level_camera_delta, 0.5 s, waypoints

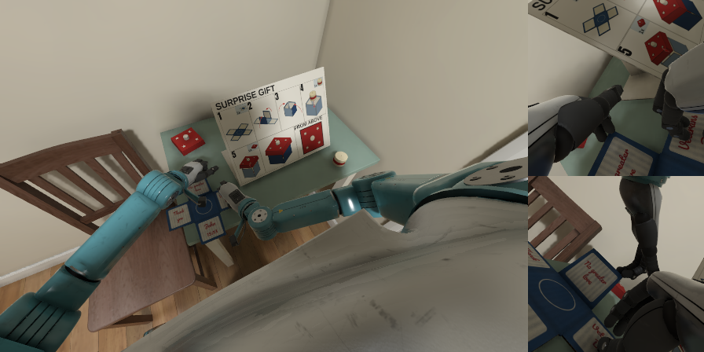R -132 605 311, -32 86 40, -54 -51 67, 13, tips 15 33 123, 21 61 125, 4 61 125. L -214 563 333, -5 99 11, -11 10 -99, 0, tips 64 -96 80, 23 -80 105, 5 -83 110. Base. Camera 627, 0 84 55, 100 0 0

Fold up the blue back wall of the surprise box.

R500511499499500499522t503478503i500500500m500500500 L490505437504500497500t500500500i500499500m500503501 B500500500
